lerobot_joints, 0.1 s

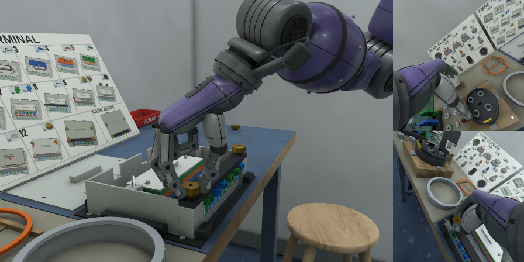R joints 31 22 -59 120 8 -76 33, 335 37 70, -1 1 -100, 84 54 0, 15, tips 14 31 124, 24 61 125, 6 62 125, -10 41 57. L joints 64 91 -57 125 62 -55 43, 411 353 255, 0 0 -100, -100 0 0, 96, tips 15 12 123, 21 -106 124, 4 -106 125, -13 -107 122. Torso joints 510. Base. Camera 156 400 245, 41 -88 -25, -91 -42 -1
{"right_j1.pos": 31.3, "right_j2.pos": 22.1, "right_j3.pos": -58.6, "right_j4.pos": 119.5, "right_j5.pos": 7.7, "right_j6.pos": -76.2, "right_j7.pos": 32.9, "right_grip.pos": 15, "right_thumb_x.pos": 14.5, "right_thumb_y.pos": 31.5, "right_thumb_z.pos": 123.9, "right_index_x.pos": 24.1, "right_index_y.pos": 60.8, "right_index_z.pos": 125.1, "right_middle_x.pos": 6.4, "right_middle_y.pos": 61.7, "right_middle_z.pos": 125.3, "right_ring_x.pos": -9.8, "right_ring_y.pos": 41.4, "right_ring_z.pos": 57.0, "left_j1.pos": 64.2, "left_j2.pos": 90.9, "left_j3.pos": -57.1, "left_j4.pos": 124.8, "left_j5.pos": 61.8, "left_j6.pos": -54.5, "left_j7.pos": 43.4, "left_grip.pos": 100, "left_thumb_x.pos": 15.0, "left_thumb_y.pos": 12.0, "left_thumb_z.pos": 123.1, "left_index_x.pos": 21.1, "left_index_y.pos": -105.7, "left_index_z.pos": 124.2, "left_middle_x.pos": 3.9, "left_middle_y.pos": -106.2, "left_middle_z.pos": 125.3, "left_ring_x.pos": -12.6, "left_ring_y.pos": -106.9, "left_ring_z.pos": 121.5, "t1.pos": 510.1, "forward.pos": 0.0, "left.pos": 0.0, "turn_left.pos": 0.0}

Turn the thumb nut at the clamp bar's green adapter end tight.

{"right_j1.pos": 24.4, "right_j2.pos": 11.3, "right_j3.pos": -57.1, "right_j4.pos": 117.5, "right_j5.pos": -14.6, "right_j6.pos": -90.8, "right_j7.pos": 50.9, "right_grip.pos": 0, "right_thumb_x.pos": 15.5, "right_thumb_y.pos": 37.5, "right_thumb_z.pos": 122.9, "right_index_x.pos": 23.1, "right_index_y.pos": 57.8, "right_index_z.pos": 124.1, "right_middle_x.pos": 6.4, "right_middle_y.pos": 58.7, "right_middle_z.pos": 124.3, "right_ring_x.pos": -9.8, "right_ring_y.pos": 42.4, "right_ring_z.pos": 56.1, "left_j1.pos": 64.2, "left_j2.pos": 90.8, "left_j3.pos": -57.1, "left_j4.pos": 124.8, "left_j5.pos": 61.7, "left_j6.pos": -54.6, "left_j7.pos": 43.4, "left_grip.pos": 100, "left_thumb_x.pos": 15.0, "left_thumb_y.pos": 12.0, "left_thumb_z.pos": 123.1, "left_index_x.pos": 21.1, "left_index_y.pos": -105.6, "left_index_z.pos": 124.2, "left_middle_x.pos": 3.9, "left_middle_y.pos": -106.2, "left_middle_z.pos": 125.3, "left_ring_x.pos": -12.6, "left_ring_y.pos": -106.9, "left_ring_z.pos": 121.5, "t1.pos": 510.1, "forward.pos": 0.0, "left.pos": -0.2, "turn_left.pos": 0.0}
